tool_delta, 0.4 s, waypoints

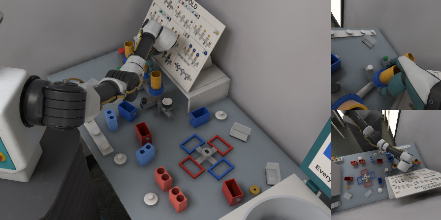R -92 1077 1197, 0 100 -1, -85 0 53, 57, tips 15 11 124, 21 83 125, 4 82 126, -12 83 122, -28 84 109. Base. Camera 1186, 0 74 67, 100 0 0

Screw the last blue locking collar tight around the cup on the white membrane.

R500499501500500545483t501511499i499495499m500497499r500494500l500495500 B500500500
